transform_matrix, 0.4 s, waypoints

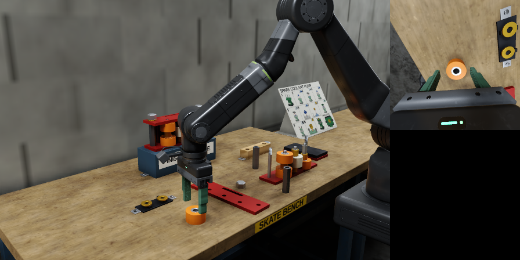R 405 437 55, 0 0 -100, 98 -21 0, 74. Base. Camera -263 1031 504, 72 -64 -26, -67 -74 -1
matrix: 0.215 0.977 -0.002 0.405 0.977 -0.215 -0.002 0.437 -0.002 -0.001 -1.000 0.055; gripper: 0.074
base: 0.000 0.000 0.000

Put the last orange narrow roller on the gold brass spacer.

matrix: 0.215 0.977 -0.002 0.407 0.977 -0.215 -0.001 0.432 -0.002 -0.001 -1.000 0.046
